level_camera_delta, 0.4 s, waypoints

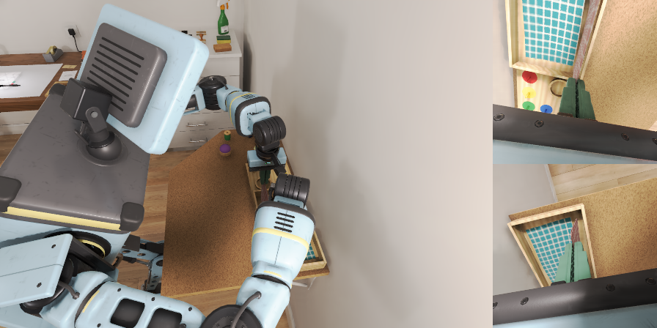R 108 663 358, 0 100 0, -99 0 -15, 2. L 74 662 566, 1 100 1, -99 1 -16, 2. Base. Camera 812, 2 72 69, 100 -2 0

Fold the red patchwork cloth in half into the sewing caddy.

R536549506502500488499 L536549506503500488498 B500500500
